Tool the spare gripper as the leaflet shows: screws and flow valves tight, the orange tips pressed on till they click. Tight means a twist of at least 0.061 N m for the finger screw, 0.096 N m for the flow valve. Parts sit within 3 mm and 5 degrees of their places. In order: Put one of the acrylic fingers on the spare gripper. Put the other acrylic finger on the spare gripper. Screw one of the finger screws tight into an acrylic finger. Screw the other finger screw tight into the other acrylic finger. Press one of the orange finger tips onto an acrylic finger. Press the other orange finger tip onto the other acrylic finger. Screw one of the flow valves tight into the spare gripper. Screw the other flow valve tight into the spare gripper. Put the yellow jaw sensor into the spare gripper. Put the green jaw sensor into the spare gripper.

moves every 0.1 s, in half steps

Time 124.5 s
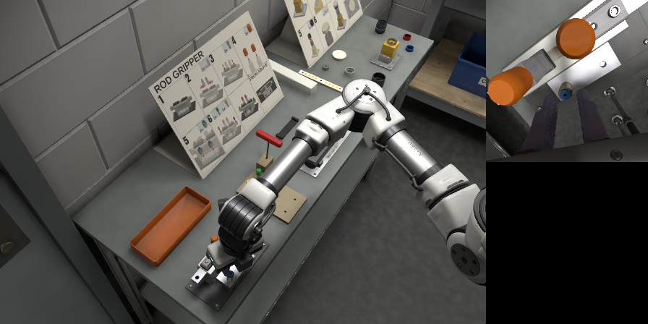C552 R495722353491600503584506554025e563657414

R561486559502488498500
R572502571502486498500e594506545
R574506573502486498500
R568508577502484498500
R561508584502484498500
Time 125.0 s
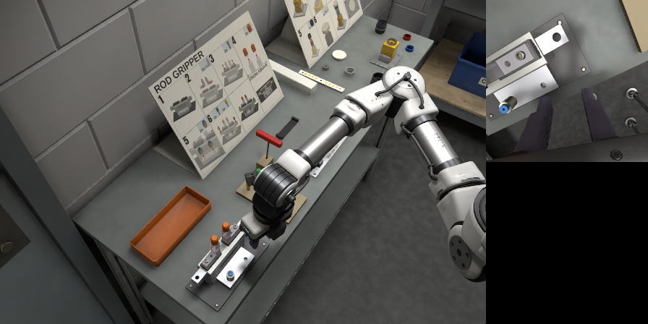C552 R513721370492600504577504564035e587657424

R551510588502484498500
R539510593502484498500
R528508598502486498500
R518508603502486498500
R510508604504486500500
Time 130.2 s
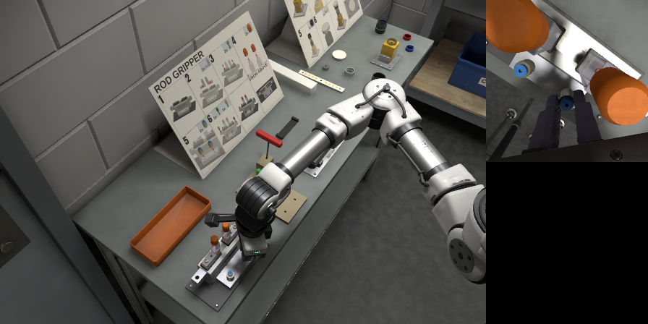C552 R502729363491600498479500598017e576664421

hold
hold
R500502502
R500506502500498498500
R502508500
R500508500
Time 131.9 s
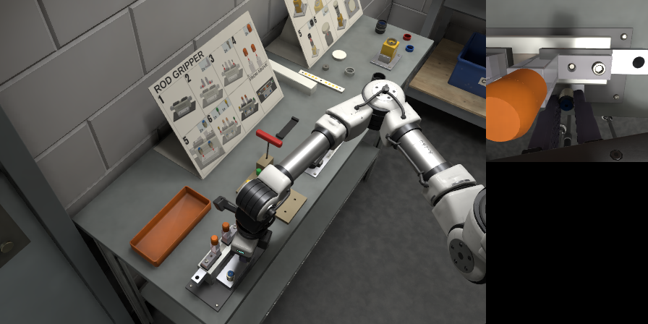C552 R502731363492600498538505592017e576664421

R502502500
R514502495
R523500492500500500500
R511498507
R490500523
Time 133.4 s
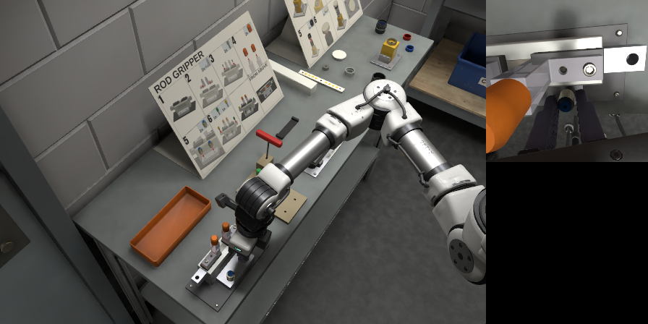C552 R501731364492600498546506589021e577664421

R483500493
R506500475e490506497
R528500478
R533500489
R517500509
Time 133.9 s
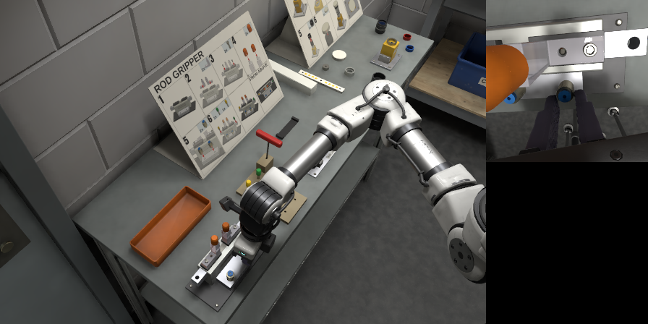C552 R505731362492600499546505589020e577665421

R492500527
R472500524
R465500513
R483500493
R508500475
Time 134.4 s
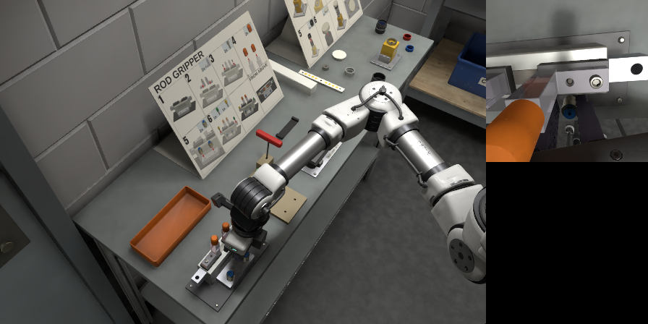C552 R500731364492600499547505588021e575665421

R528500478
R533498489
R515498511
R492500527
R472502524
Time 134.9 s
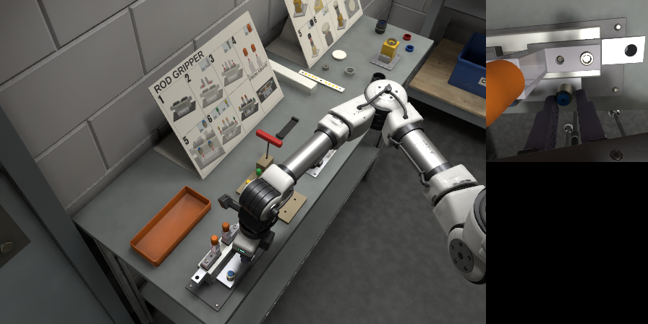C552 R504731363492600498546506589022e577665422

R467502513
R483500493
R506500477
R526500478
R533498489
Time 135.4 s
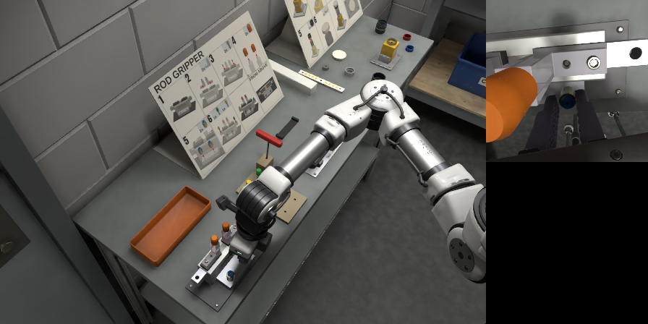C552 R503731362492600499546505588020e575664421

R517498509
R492500527
R472502524
R467502515
R488500501
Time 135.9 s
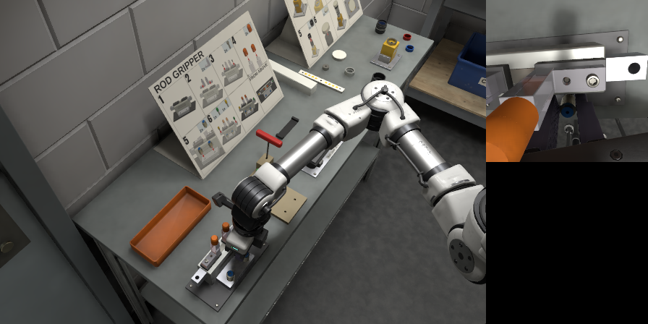C552 R500731365492600498546506589020e576665421

R512500493
R517500491
R508500497500500500500
hold
hold
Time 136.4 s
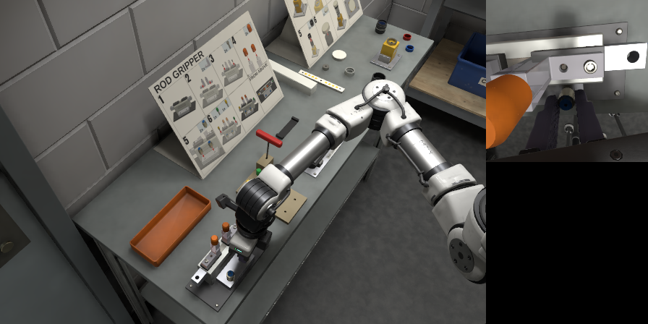C552 R502731363492600498546506589020e576664421

R513500493
R523500490
R511500507
R490500525
R472500524
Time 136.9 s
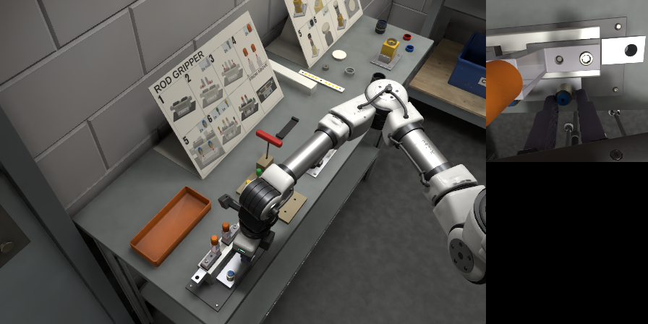C552 R503731363492600497546507589022e578665422

R465500513
R483500493
R506500477
R527500480
R533498489
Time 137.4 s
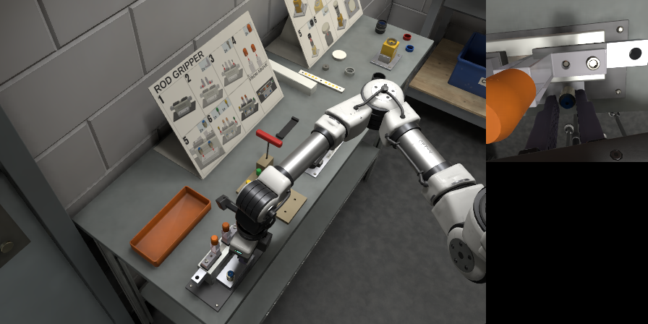C552 R502731363492600499547505588021e575664421

R517498509
R492500527
R472502524
R467502513
R483500493e481506493
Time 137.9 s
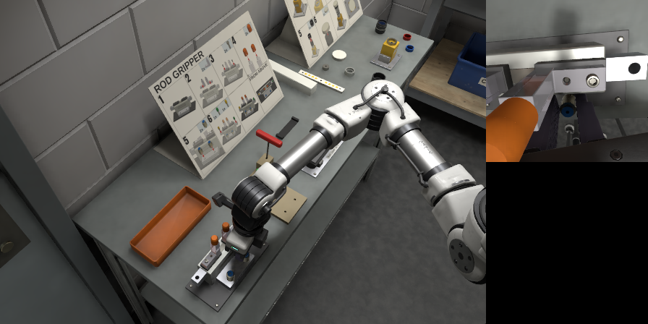C552 R500731365492600498546506588020e576664421

R506500475
R526500478
R533498489
R517498509
R492500527
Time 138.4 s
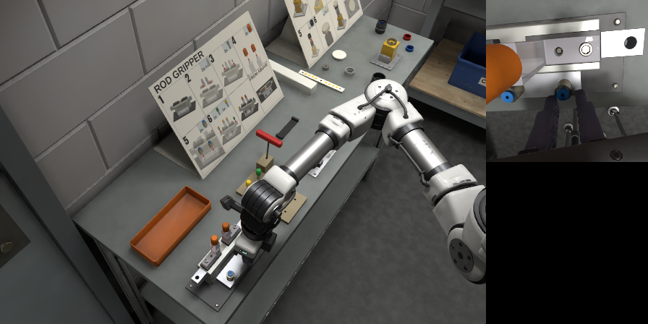C552 R505731362492600498546505589021e578665422

R472502524
R467502513
R483502493
R506500475
R526500478
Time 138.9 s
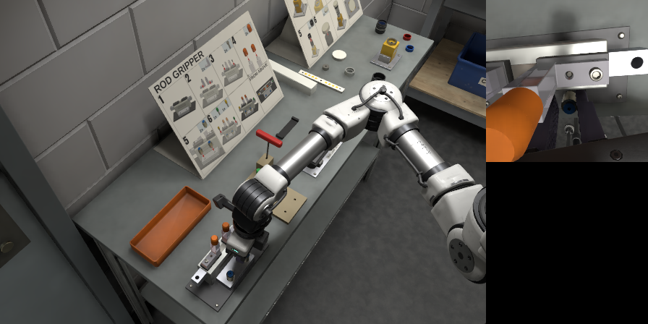C552 R502731363492600499547505588022e575665421

R533498489
R517498509
R494500527
R472502524
R465502513
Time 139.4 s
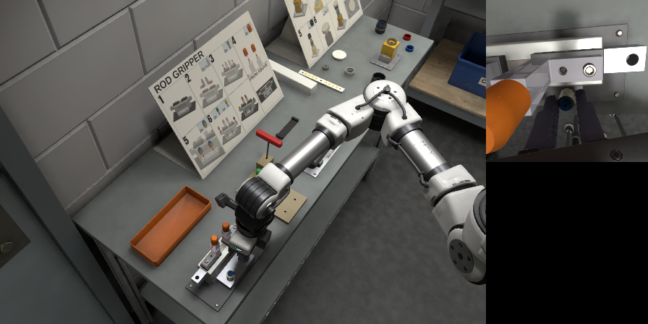C552 R501731364492600497546506589021e577665421

R483500493
R508500475
R528500478
R533500489
R517500509
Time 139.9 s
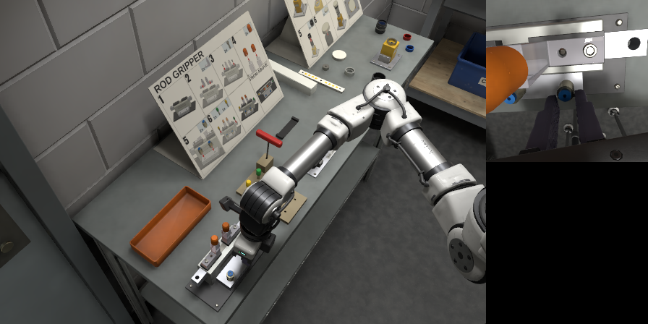C552 R505731362492600498546505589020e577664421

R492500527
R470500524
R465500513
R482500495
R504500478
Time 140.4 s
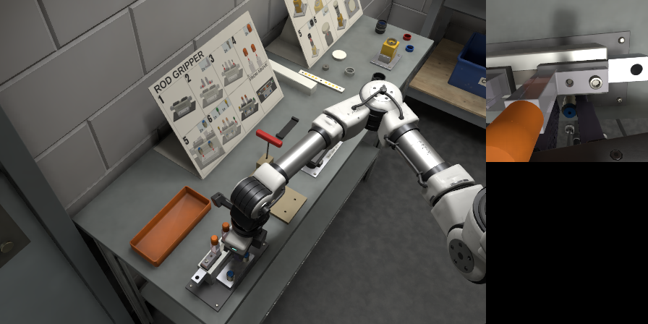C552 R500731364492600498547505588021e575665421

R515500485
R514500497
R508500501
R502500502
hold
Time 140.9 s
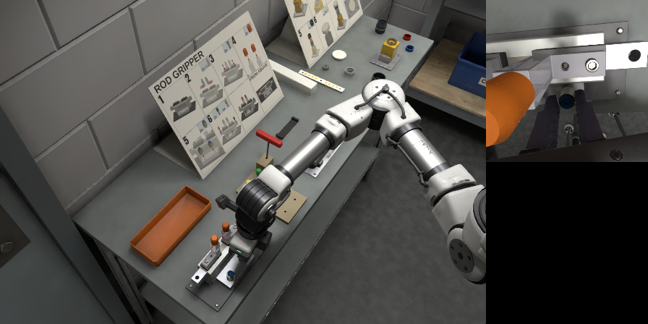C552 R502731363492600498546505589020e576664421

hold
R500500502502462502500
R500500502506424502500
R500500500508406501500e498504500
R500500500508412501500
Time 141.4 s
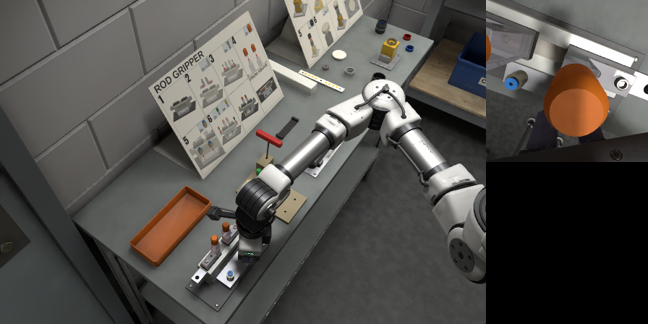C552 R502731363492600498504502600020e576664421

R500500500504444502500
hold
R500500500500496500500
R500500500500500500480
hold
hold
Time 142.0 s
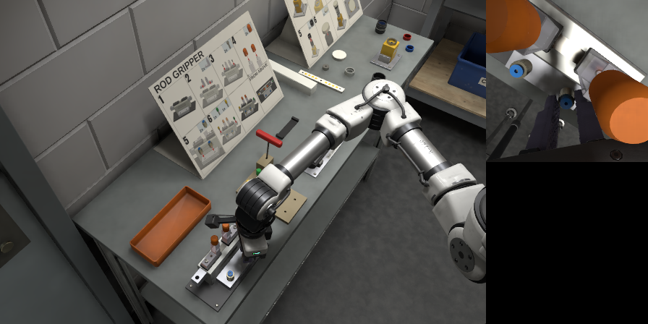C552 R502731363492600498479500598020e576664421

hold
hold
hold
R500500500500504500500
R500500500498526500500
R500500500496550498500
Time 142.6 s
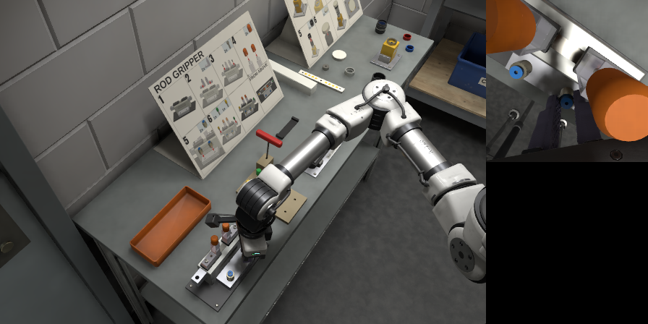C552 R502731363492600498486501599017e576665421

R500500500496562498500
R498500502496564498500
R498500502494564498500
R500500502494560498500
R500500502498538500500
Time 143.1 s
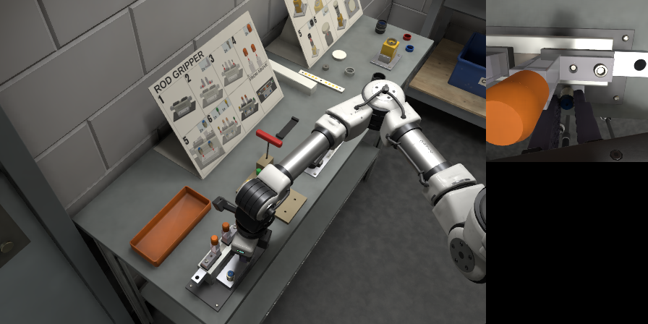C552 R502731363492600498536505593017e576665421

R500500500500514500500
hold
hold
R500500502500502500510
R500498502500502500508
hold
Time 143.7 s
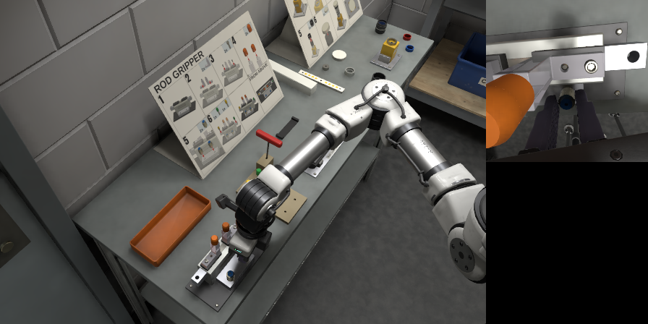C552 R502731364492600499547505588026e576664421

hold
hold
hold
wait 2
R500488500
R502474500
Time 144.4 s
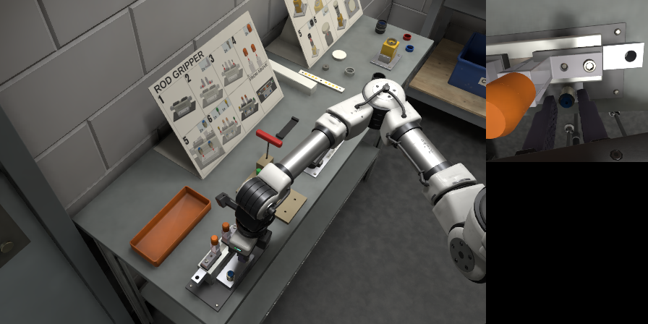C552 R502729364492600498547505588025e576664421

R507454510502500504500
R514442521505502510508
R527460542511504517500
R539486563516506525500
R542500573518506531500e610498524
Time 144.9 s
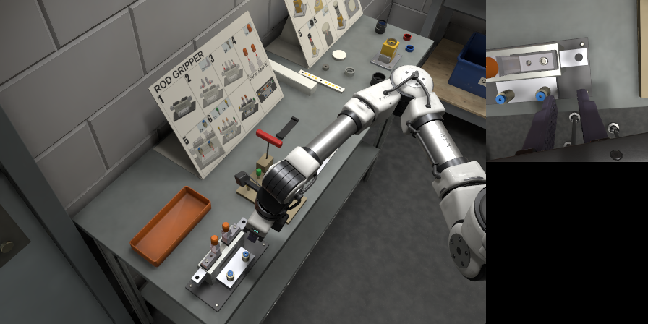C552 R509720374477597508549504587027e589657425

R540502573520506531500e608506518
R530502574520506531500
R516502575520508531500
R500504578520508531500
R488502581522506530500
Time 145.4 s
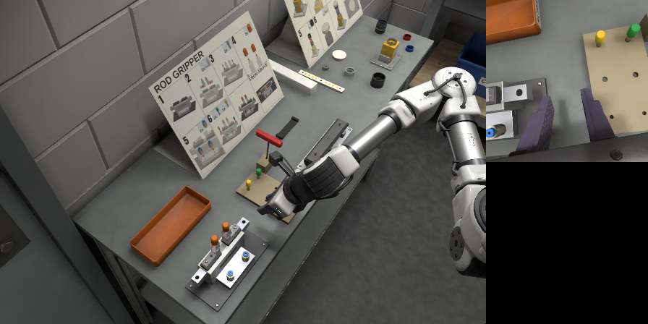C552 R514721394453584528553502585033e614660427

R476500582522506528500
R468500583522508528500
R464504581520508529500e520538498
R468508573518506525500e516540501
R479516546513504517500
